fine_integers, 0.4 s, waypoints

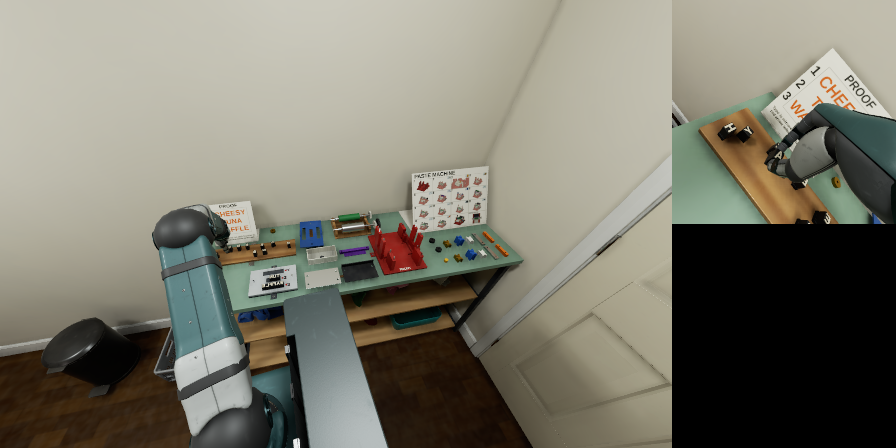R 208 -676 76, 1 -1 -100, 18 -98 1, 5, tips 15 33 125, 16 60 125, 7 44 70. Base. Head -105 41. Camera -82 91 797, -20 -73 -66, -97 26 0
20764,-67600,7600,31211,2779,188,464,1524,3251,12452,1555,6038,12503,670,4391,6980,0,0,0,-18345,7206

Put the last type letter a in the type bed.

6765,-58528,7204,31434,-487,100,0,1492,3556,12320,1544,5791,12431,662,4382,6957,2,0,1,-18340,7206
